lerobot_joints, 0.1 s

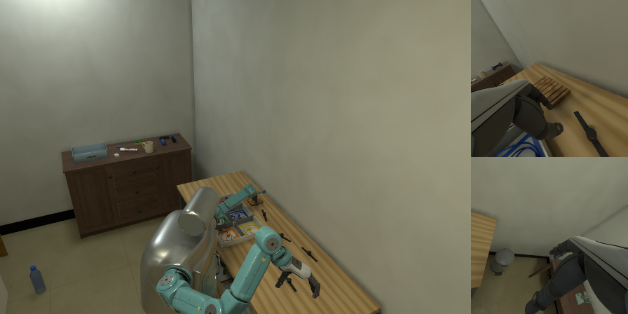R joints 120 35 -53 76 71 -115 34, 505 -257 539, 0 0 -100, 100 0 0, 96, tips 15 -12 123, 21 106 124, 4 106 125. L joints -12 47 57 80 12 -77 74, 215 818 91, 29 16 -94, 42 -91 -2, 20, tips 15 -22 124, 15 -71 125, 6 -43 74. Torso joints 346. Base. Camera 453 -1039 1406, -18 87 -46, 97 22 3
{"right_j1.pos": 119.8, "right_j2.pos": 34.6, "right_j3.pos": -53.2, "right_j4.pos": 76.3, "right_j5.pos": 71.2, "right_j6.pos": -115.3, "right_j7.pos": 34.0, "right_grip.pos": 100, "right_thumb_x.pos": 15.0, "right_thumb_y.pos": -12.0, "right_thumb_z.pos": 123.1, "right_index_x.pos": 21.2, "right_index_y.pos": 105.6, "right_index_z.pos": 124.2, "right_middle_x.pos": 4.0, "right_middle_y.pos": 106.3, "right_middle_z.pos": 125.3, "left_j1.pos": -11.7, "left_j2.pos": 47.4, "left_j3.pos": 56.7, "left_j4.pos": 80.1, "left_j5.pos": 12.2, "left_j6.pos": -77.5, "left_j7.pos": 74.0, "left_grip.pos": 21, "left_thumb_x.pos": 15.2, "left_thumb_y.pos": -22.4, "left_thumb_z.pos": 124.3, "left_index_x.pos": 15.1, "left_index_y.pos": -71.4, "left_index_z.pos": 125.1, "left_middle_x.pos": 6.0, "left_middle_y.pos": -43.1, "left_middle_z.pos": 73.8, "t1.pos": 346.1, "forward.pos": 0.0, "left.pos": 0.0, "turn_left.pos": 0.0}

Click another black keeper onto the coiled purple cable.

{"right_j1.pos": 119.8, "right_j2.pos": 34.7, "right_j3.pos": -53.1, "right_j4.pos": 76.4, "right_j5.pos": 71.2, "right_j6.pos": -115.3, "right_j7.pos": 34.0, "right_grip.pos": 100, "right_thumb_x.pos": 15.0, "right_thumb_y.pos": -12.0, "right_thumb_z.pos": 123.1, "right_index_x.pos": 21.2, "right_index_y.pos": 105.6, "right_index_z.pos": 124.3, "right_middle_x.pos": 4.0, "right_middle_y.pos": 106.3, "right_middle_z.pos": 125.3, "left_j1.pos": -5.8, "left_j2.pos": 49.2, "left_j3.pos": 48.5, "left_j4.pos": 77.0, "left_j5.pos": 12.3, "left_j6.pos": -76.0, "left_j7.pos": 76.0, "left_grip.pos": 21, "left_thumb_x.pos": 15.5, "left_thumb_y.pos": -22.9, "left_thumb_z.pos": 124.6, "left_index_x.pos": 15.7, "left_index_y.pos": -71.2, "left_index_z.pos": 125.8, "left_middle_x.pos": 6.0, "left_middle_y.pos": -43.1, "left_middle_z.pos": 74.5, "t1.pos": 346.3, "forward.pos": 0.0, "left.pos": 0.0, "turn_left.pos": 0.0}
